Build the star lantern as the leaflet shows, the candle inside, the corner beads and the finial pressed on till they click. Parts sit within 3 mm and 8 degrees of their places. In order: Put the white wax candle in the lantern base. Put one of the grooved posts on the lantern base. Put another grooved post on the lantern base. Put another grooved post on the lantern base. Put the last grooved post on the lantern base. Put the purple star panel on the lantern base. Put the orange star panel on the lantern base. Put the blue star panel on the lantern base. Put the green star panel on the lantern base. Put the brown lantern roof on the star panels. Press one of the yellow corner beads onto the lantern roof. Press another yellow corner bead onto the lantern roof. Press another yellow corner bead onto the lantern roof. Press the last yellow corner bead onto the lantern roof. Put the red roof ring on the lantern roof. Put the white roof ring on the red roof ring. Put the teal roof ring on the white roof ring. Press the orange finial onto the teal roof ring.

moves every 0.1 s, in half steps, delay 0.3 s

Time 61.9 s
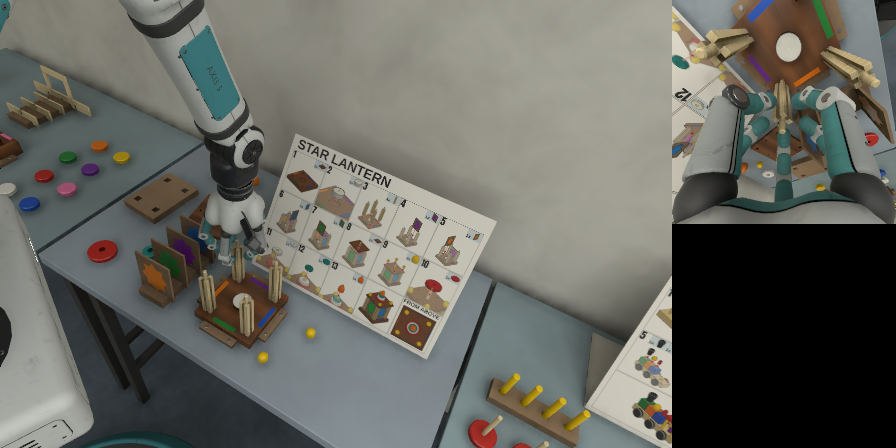C544 R472658392497600502412496548039t500473646i526492646m516522646r484523646l474492646e447506348

R470458499498500498500
R455476507496500496500
R450492513
R458502514
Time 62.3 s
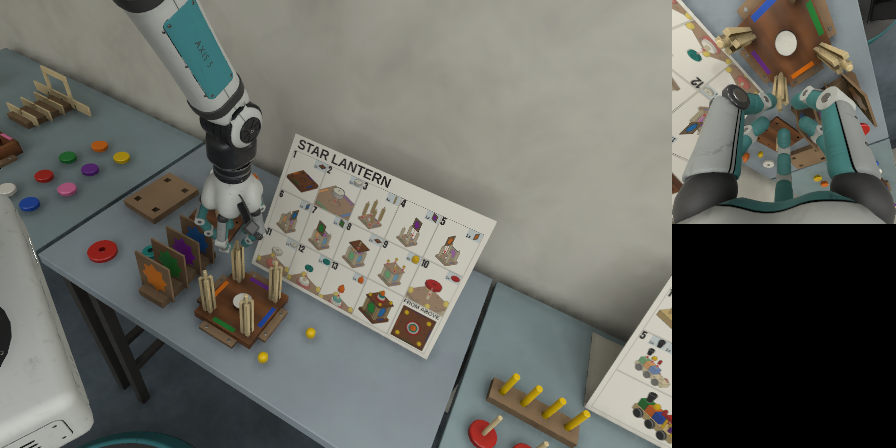C544 R471648392497600502412496548039t500473646i526492646m516522646r483523647l474492646e443501342

R475504507500500500500
R490502501
hold
hold
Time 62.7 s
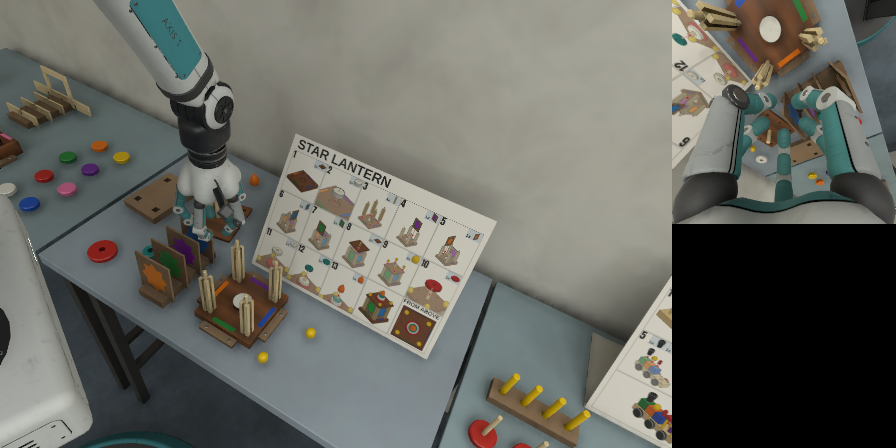C544 R462645395499600501412499548039t500473646i526492646m516522646r483523647l474492646e437499342

Rt500496501i505498502m502503501r498502501l495498502
Rt500482506i520493505m511515505r490514505l480493505
Rt500463506i558481500m524532505r477532505l442481500
Rt500448500i575476485m529540501r469542500l425476485
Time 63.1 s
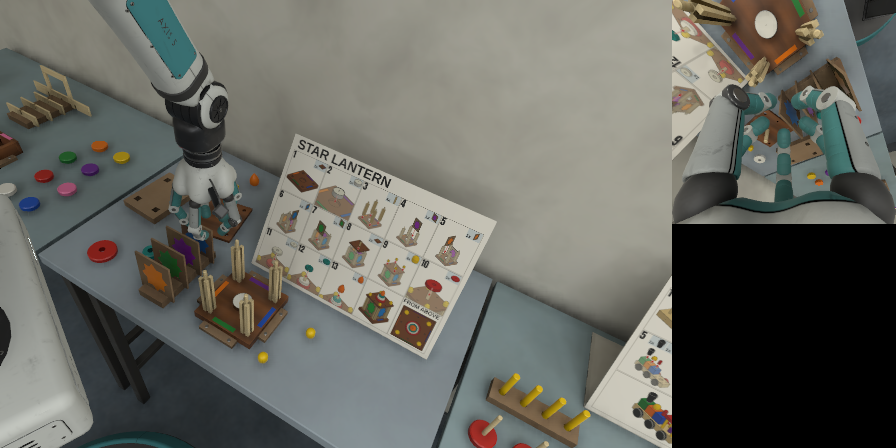C544 R460646395499600500412499548040t500472646i526492646m516523646r483523647l474492646e436499343

Rt500459495i561480479m526536495r474536495l439480479
Rt500475494
Rm507510496l486495489
Ri506498495
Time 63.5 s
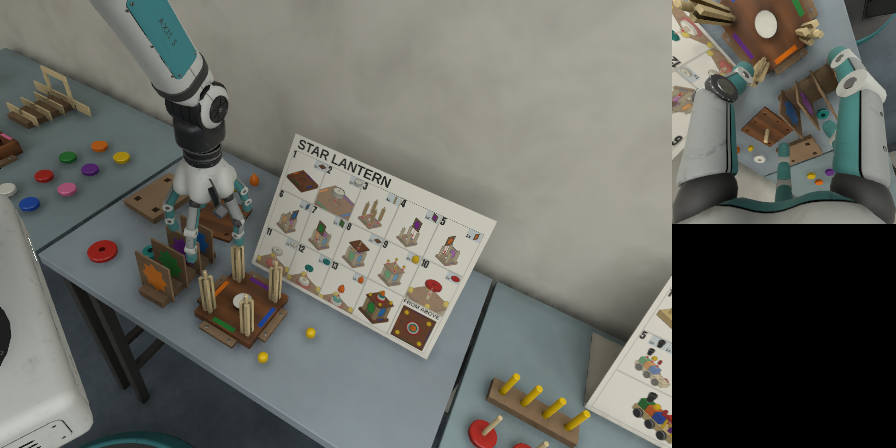C544 R460646395499600500412499548129t500426651i590471645m542558652r457558652l410471645e437499343

hold
R498498498t500503500m500499500r500500499
R492498501500508500500t500509500m498497500r502497500
R485498504500522500500t500512500m496494500r504494500
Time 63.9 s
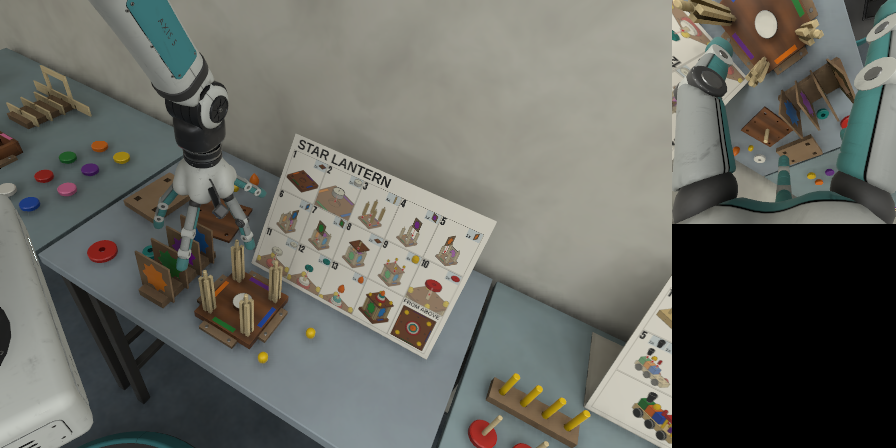C544 R460646395499600500412499548158t500410647i612464630m553572647r447572647l388463630e437499343

R481498508500540498500t500510500m494492500r506492500
R479498508500558500500t500507500m494492500r506492500
R475498507500572500500t500505500m494492500r506492500
R477500508500580500500t500504500m494492500r506492500
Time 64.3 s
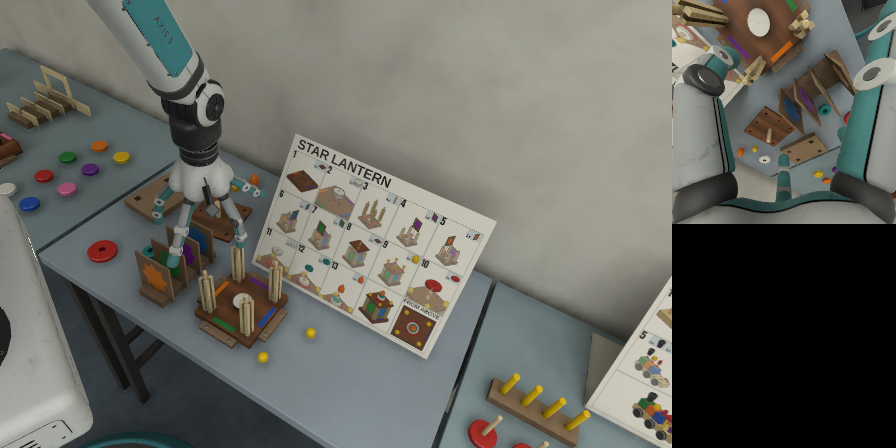C544 R458646396500600500418500558148t500421647i613463629m549567647r451567647l388463629e436499343

R477502506500580500500t500505500m494492500r507491500
R479504504502580500500t500506500m494492500r507491500
R480504502502578500500t500507500m494491500r507491500
R478506502500576500500t500507500m494491500r506491500
